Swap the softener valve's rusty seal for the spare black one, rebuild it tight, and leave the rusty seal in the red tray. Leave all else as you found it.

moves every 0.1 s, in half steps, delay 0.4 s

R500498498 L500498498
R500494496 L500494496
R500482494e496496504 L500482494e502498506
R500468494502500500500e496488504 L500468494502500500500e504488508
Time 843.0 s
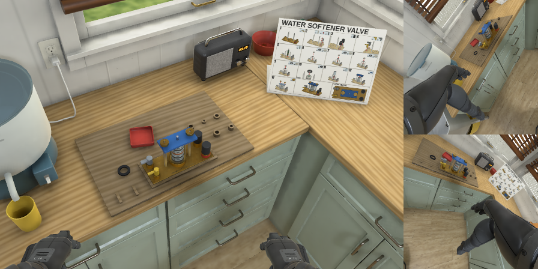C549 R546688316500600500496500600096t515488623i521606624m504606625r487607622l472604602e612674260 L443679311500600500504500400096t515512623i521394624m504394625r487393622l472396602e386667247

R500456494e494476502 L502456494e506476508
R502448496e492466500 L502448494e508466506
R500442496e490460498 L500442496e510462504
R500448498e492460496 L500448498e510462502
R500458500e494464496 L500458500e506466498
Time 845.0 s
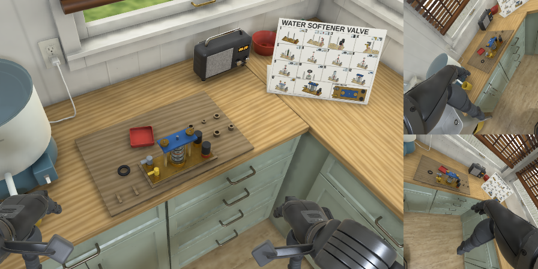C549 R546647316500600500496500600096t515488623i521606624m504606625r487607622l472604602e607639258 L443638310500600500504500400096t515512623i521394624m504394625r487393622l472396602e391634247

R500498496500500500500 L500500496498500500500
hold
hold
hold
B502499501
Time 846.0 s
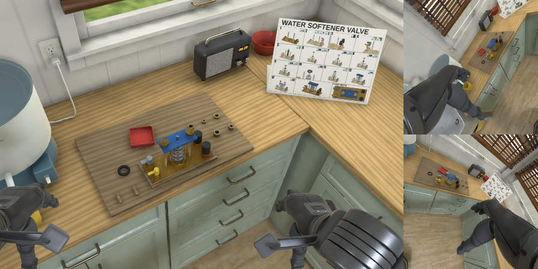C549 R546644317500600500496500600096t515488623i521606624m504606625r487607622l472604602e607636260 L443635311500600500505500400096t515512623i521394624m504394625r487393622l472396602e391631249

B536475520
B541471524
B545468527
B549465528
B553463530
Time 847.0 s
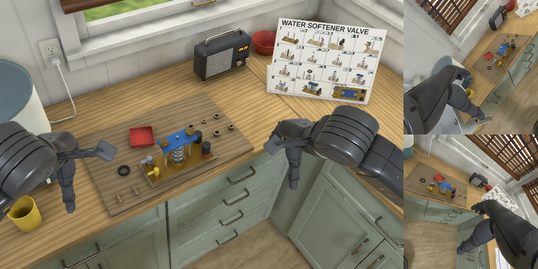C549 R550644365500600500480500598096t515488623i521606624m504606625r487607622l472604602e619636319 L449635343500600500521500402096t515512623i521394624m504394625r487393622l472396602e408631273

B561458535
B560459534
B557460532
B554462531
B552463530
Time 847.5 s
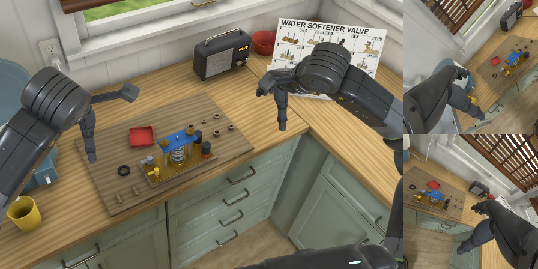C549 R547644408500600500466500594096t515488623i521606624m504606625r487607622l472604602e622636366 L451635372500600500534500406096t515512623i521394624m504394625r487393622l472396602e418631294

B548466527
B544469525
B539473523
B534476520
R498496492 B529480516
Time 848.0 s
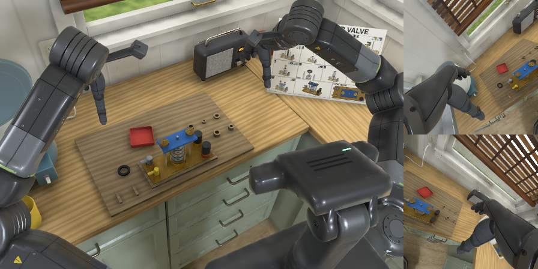C549 R542644438500600500457500590096t515488623i521606624m504606625r487607622l472604602e620636408 L449635392500600500543500410096t515512623i521394624m504394625r487393622l472396602e425631314

B522484513
B516488509
B510492506
hold
hold
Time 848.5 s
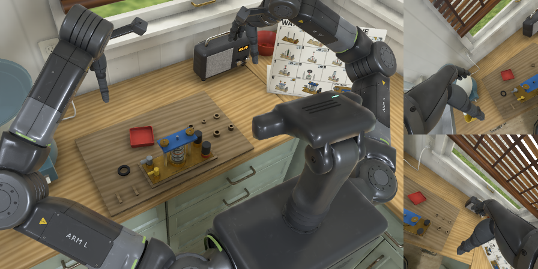C549 R536644458500600500451500587096t515488623i521606624m504606625r487607622l472604602e616636434 L446635406500600500549500413096t515512623i521394624m504394625r487393622l472396602e428631326

hold
hold
hold
hold
hold
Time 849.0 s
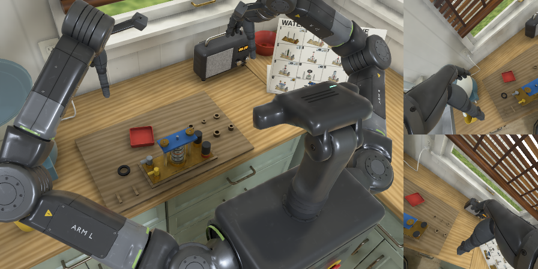C549 R535644460500600500450500587096t515488623i521606624m504606625r487607622l472604602e615636437 L446635407500600500550500413096t515512623i521394624m504394625r487393622l472396602e429631328

hold
hold
hold
hold
hold
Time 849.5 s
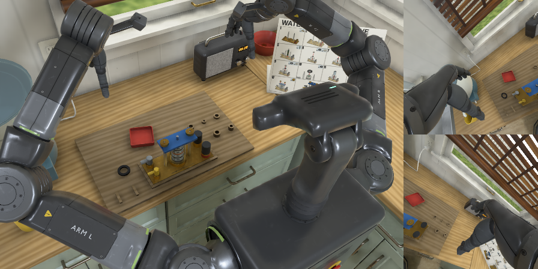C549 R535644460500600500450500587096t515488623i521606624m504606625r487607622l472604602e615636437 L446635408500600500550500413096t515512623i521394624m504394625r487393622l472396602e429631328

Li501500500r500508501l500501501
Li502500500m501500500r500538496l502520507
Lm502500500r502563471l505552499
Li502500500r502555450l507563472
Lr502529451l505543452
Lr501506472
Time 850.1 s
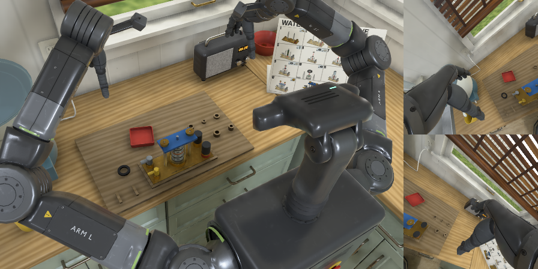C549 R535644460500600500450500587096t515488623i521606624m504606625r487607622l472604602e615636437 L446635408500600500550500413096t515512623i522395624m504394625r488398622l472397603e429631328

Ll500500481
Lr501499497
Lr500500498l501500498
Ri501500500r500492501l500499501
Ri502500500m501500500r500462496l502480507 Lr500500499
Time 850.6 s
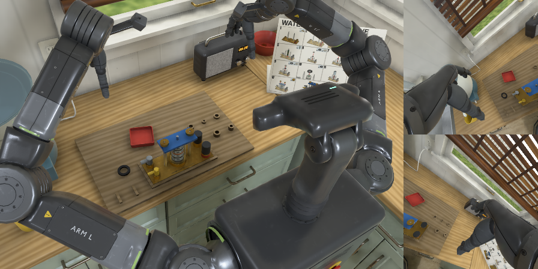C549 R535644460500600500450500587096t515488623i521606624m504606625r487607622l472604602e615636437 L446635408500600500550500413096t515512623i524395624m506394625r490460568l478461562e429631328

Rm502500500r502437471l505448499
Ri502500500m502500500r502445450l507437472
Rr502472451l505457452
Rr501495472
Rl500500481
Rr500500497
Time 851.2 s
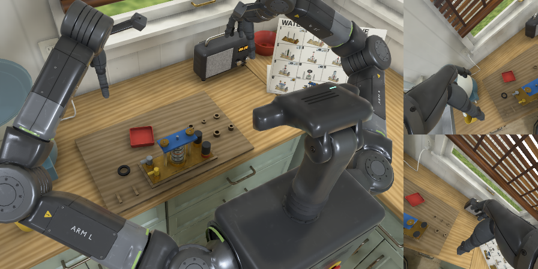C549 R535644460500600500450500587096t515488623i523605624m506606625r489545596l476554602e615636437 L446635408500600500550500413096t515512623i524395624m506394625r490460566l479461560e429631328

R508506500500496500500t500505501i500492501m500494500r500500498l501500498 L510506502t500495501i500509501m500506500
R520522501500488500500t500511501i500486501m500489500 L526520509500498500500t500489501i500514501m500511500
R534542507500478500500t500511501i500486501m500488500 L547538518500496500500t500489501i500514500m500512500
R548558510500468500500t500513500i500489500m500488500 L565552528500494500500t500487500i500511500m500512500
R558568512500462500500t500512500i500489500m500488500 L575562536500494500500t500488500i500512500m500512500
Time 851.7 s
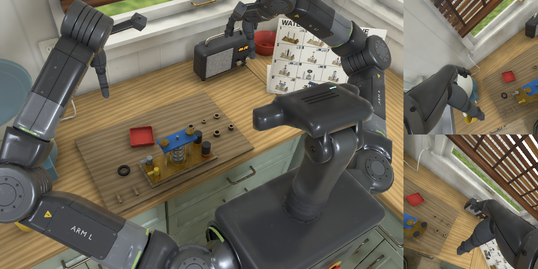C549 R535644460500600500449500586096t515489623i524604625m506605625r490540567l478539561e616636437 L446635408500600500550500413096t515511623i524397625m506395625r490460566l479461560e429631328

R564576514500458500500t500513500i500490500m500488500 L581568537500492500500t500487500i500512500m500512500
R562574512502458500500t500506500i500496500m500495500 L581574535500492500500t500488500i500505500m500512500
R554566510502462500500t500505500i500497500m500495500 L575576532502492500500t500495500i500504500m500505500
R542552507500470500500t500504500i500497500l500500499 L565584528502492498500t500497500m500505500
R530538505500478500500t501518498i499490499m500491498r500500497l500500498 L555594522500492498500t500498500
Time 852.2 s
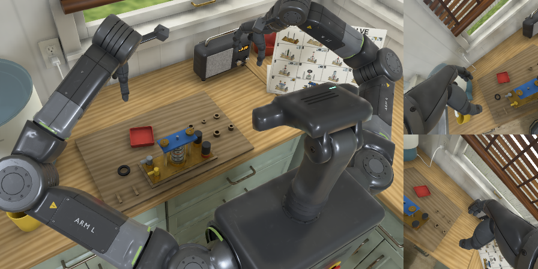C549 R547660463501600500427500568061t515508624i524583626m506586625r490540566l479539560e633649434 L462650416500600500555500416060t515492624i524419625m506414625r490460566l479461560e431634337

R516522501500488500500t500502500i500499500m500498500r500500499l500500499 L543602517500492500500t501482498i499509499m500510498r500499498l500500498
R506508498500494498500t500497500i500503500m500501500 L530606511500490500500t500499500i500501500m500501500r499500500l500500499
Rr500500501l500500501 L518604505500490500500t500501500i500499500r500500501
R500496496500500500500r500500501 L508598502500492500500r500500501l500500501
L504580498502494500500
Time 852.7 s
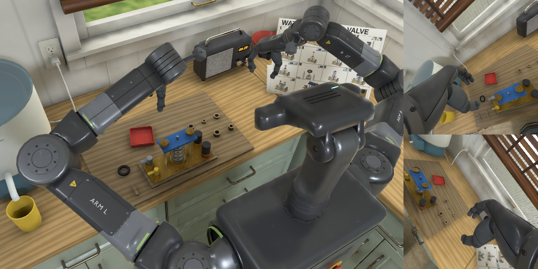C549 R558673466500600501412500548039t516522624i523575625m506577624r490540565l479539559e645657428 L479674423500600500561500421043t515482624i524424625m506424625r490460566l479461560e436641350

L500560496502496500500
L500534496t500501500
L498514498500498500500
R498498498 L498500498
hold
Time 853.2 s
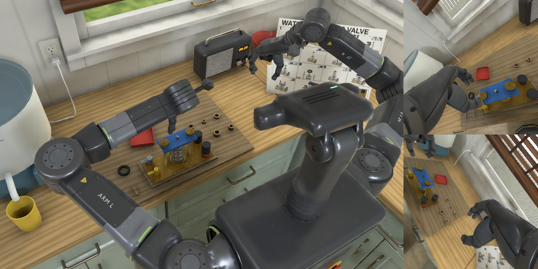C549 R558673466501600501412500547052t515513624i524580625m506581625r490540566l478539560e645657428 L482695425500600500566500425045t515483624i524423625m506423625r490460566l479461560e437652354

hold
hold
hold
R498496494 L500496494
hold
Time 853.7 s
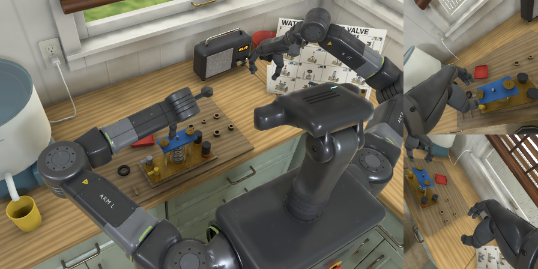C549 R558674466501600501412500548052t515513624i524580625m506581625r490540566l478539560e645657428 L482699425500600500566500425045t515484624i524423625m506423625r490460566l479461560e437653354

R500496494 L498496496
R500496496
hold
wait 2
L500498496
hold
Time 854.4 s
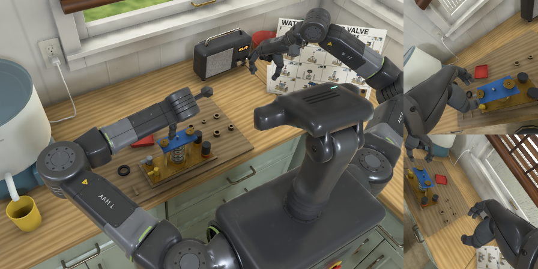C549 R558673466501600501412500548052t515513624i524580625m506581625r490540566l478539560e645657428 L482698424500600500566500425045t515484624i524423625m506423625r490460566l479461560e437653354

hold
L498502498500516500500
L498506498500534500500
L498512496500552500500
L498514496500566500500
L498518496500576500500
L500518498502580500500
L500516498502576500500
L498512500502566500500
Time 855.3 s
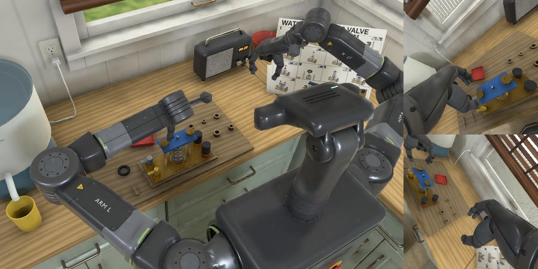C549 R558673466501600501412500548052t515513624i524580625m506581625r490540566l478539560e645657428 L482700424500600500543500410045t515484624i524423625m506423625r490460566l479461560e432655347

L498508500500550498500
L500506498500534498500
L500502496502518500500
hold
hold
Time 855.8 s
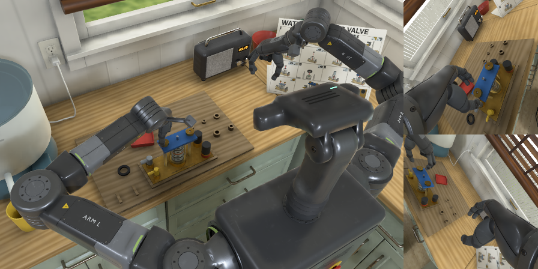C549 R558673466501600501412500548052t515513624i524580625m506581625r490540566l478539560e645657428 L481705424499600500480500402045t515484624i524423625m506423625r490460566l479461560e427659338

hold
L500504498
L500508498
L500510498
L498510496
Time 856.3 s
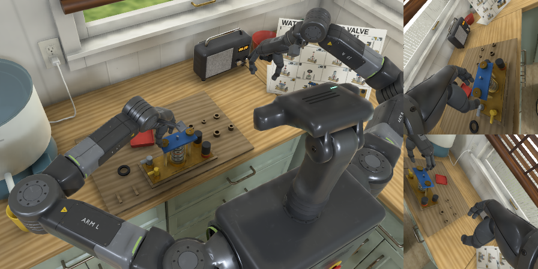C549 R558673466501600501412500548052t515513624i524580625m506581625r490540566l478539560e645657428 L481706424499600500469500405045t515484624i524423625m506423625r490460566l479461560e427660338

L500510496
L500510496
L500510498
L500510498500500498500
L500510498
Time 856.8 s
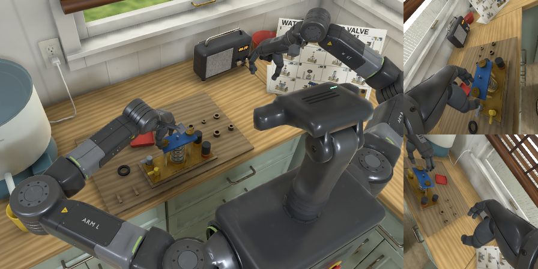C549 R558673466501600501412500548052t515513624i524580625m506581625r490540566l478539560e645657428 L481709424499600500469500405045t515484624i524423625m506423625r490460566l479461560e427662338

L498510498
L498510498
L500498498
L498498496m501499500
Lm501499500
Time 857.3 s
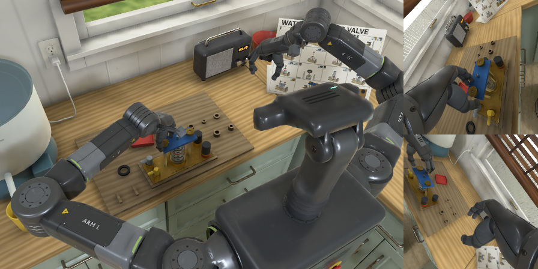C549 R558673466501600501412500548052t515513624i524580625m506581625r490540566l478539560e645657428 L482711425500600500469501405045t515484624i524423625m506424625r490460566l479461560e427663338

hold
hold
hold
L500496494500508500500t500499500i500501500m500501500
L500494492502514500500t500493500i500507500m500506500
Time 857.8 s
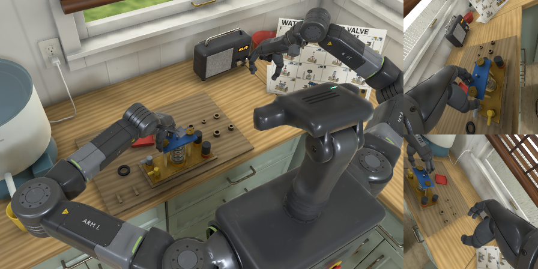C549 R558673466501600501412500548052t515513624i524580625m506581625r490540566l478539560e645657428 L481711425500600500469500405046t515484624i524423625m507423625r490460566l479461560e427663337

L500494494502512500500t500488500i500512500m500512500
Lt500488500i500512500m500512500
Lt500493500i500504500m500507500
Lt500494499i500504499m499503499r500500499l500500499
Lt501484495i499507498m499507497r500500497l501500498
Lt503473490i498513496m499512495l501500497
